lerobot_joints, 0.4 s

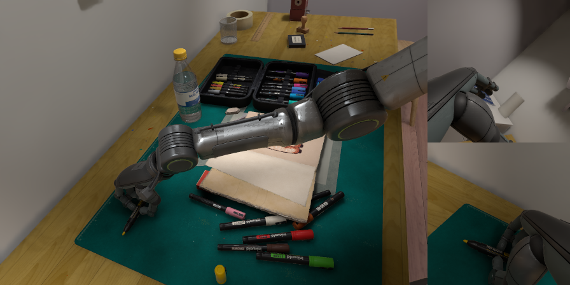R joints 37 22 48 4 -49 43, 823 -463 -1, 14 12 -98, 80 -60 4, 5, tips 21 39 128, 22 69 130, 8 53 75, -12 51 67, -26 49 61. L joints -1 28 106 57 -7 53, 648 354 252, 68 -73 0, -72 -67 -20, 114, tips 18 13 147, 25 -124 148, 5 -124 149, -15 -125 145, -33 -123 122. Torso joints 818. Camera 673 -24 589, -9 -72 -68, -97 21 -9
{"right_j1.pos": 37.2, "right_j2.pos": 22.4, "right_j3.pos": 48.2, "right_j4.pos": 4.4, "right_j5.pos": -49.1, "right_j6.pos": 42.7, "right_grip.pos": 4, "right_thumb_x.pos": 20.7, "right_thumb_y.pos": 38.5, "right_thumb_z.pos": 127.7, "right_index_x.pos": 22.2, "right_index_y.pos": 68.5, "right_index_z.pos": 130.0, "right_middle_x.pos": 7.6, "right_middle_y.pos": 53.1, "right_middle_z.pos": 74.5, "right_ring_x.pos": -11.9, "right_ring_y.pos": 51.0, "right_ring_z.pos": 66.6, "right_little_x.pos": -26.1, "right_little_y.pos": 49.4, "right_little_z.pos": 60.7, "left_j1.pos": -1.0, "left_j2.pos": 27.6, "left_j3.pos": 106.1, "left_j4.pos": 57.0, "left_j5.pos": -7.0, "left_j6.pos": 52.9, "left_grip.pos": 100, "left_thumb_x.pos": 17.9, "left_thumb_y.pos": 12.6, "left_thumb_z.pos": 147.0, "left_index_x.pos": 25.1, "left_index_y.pos": -124.1, "left_index_z.pos": 148.4, "left_middle_x.pos": 4.7, "left_middle_y.pos": -124.5, "left_middle_z.pos": 149.1, "left_ring_x.pos": -14.9, "left_ring_y.pos": -125.3, "left_ring_z.pos": 144.7, "left_little_x.pos": -33.4, "left_little_y.pos": -123.0, "left_little_z.pos": 122.4, "t1.pos": 817.8}

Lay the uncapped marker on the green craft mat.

{"right_j1.pos": 36.2, "right_j2.pos": 23.1, "right_j3.pos": 53.3, "right_j4.pos": 4.9, "right_j5.pos": -52.7, "right_j6.pos": 42.9, "right_grip.pos": 7, "right_thumb_x.pos": 20.9, "right_thumb_y.pos": 34.9, "right_thumb_z.pos": 127.7, "right_index_x.pos": 22.3, "right_index_y.pos": 73.0, "right_index_z.pos": 129.9, "right_middle_x.pos": 7.5, "right_middle_y.pos": 53.1, "right_middle_z.pos": 74.4, "right_ring_x.pos": -12.0, "right_ring_y.pos": 51.2, "right_ring_z.pos": 66.3, "right_little_x.pos": -25.7, "right_little_y.pos": 49.5, "right_little_z.pos": 60.9, "left_j1.pos": -1.1, "left_j2.pos": 27.6, "left_j3.pos": 106.2, "left_j4.pos": 56.9, "left_j5.pos": -7.0, "left_j6.pos": 53.0, "left_grip.pos": 100, "left_thumb_x.pos": 17.9, "left_thumb_y.pos": 12.6, "left_thumb_z.pos": 147.0, "left_index_x.pos": 25.1, "left_index_y.pos": -124.1, "left_index_z.pos": 148.4, "left_middle_x.pos": 4.7, "left_middle_y.pos": -124.5, "left_middle_z.pos": 149.1, "left_ring_x.pos": -14.9, "left_ring_y.pos": -125.3, "left_ring_z.pos": 144.7, "left_little_x.pos": -33.4, "left_little_y.pos": -123.0, "left_little_z.pos": 122.4, "t1.pos": 817.8}
